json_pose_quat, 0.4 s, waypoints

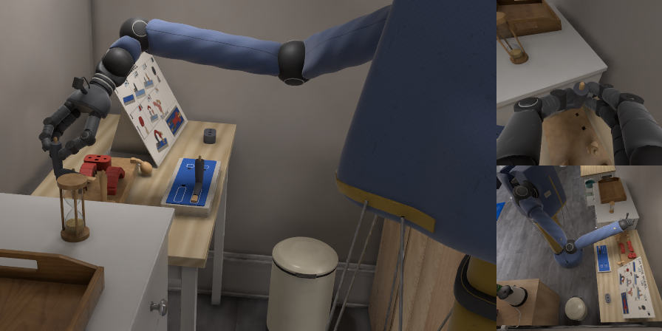R 836 220 226, -6 78 -62, 100 8 0, 18, tips 0 -20 176, 15 21 178, -15 20 178. Base. Camera -240 1053 801, 50 -76 -41, -82 -57 6
{"arm": {"position": [0.836, 0.220, 0.226], "rotation": [0.322, -0.609, -0.661, -0.297], "gripper": 0.018, "thumb": [0.000, -0.020, 0.176], "index": [0.015, 0.021, 0.178], "middle": [-0.015, 0.020, 0.178]}, "base": [0.000, 0.000, 0.000]}

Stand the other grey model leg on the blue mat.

{"arm": {"position": [0.817, 0.150, 0.239], "rotation": [0.273, -0.702, -0.557, -0.350], "gripper": 0.004, "thumb": [0.000, -0.009, 0.172], "index": [0.015, 0.011, 0.175], "middle": [-0.015, 0.011, 0.175]}}
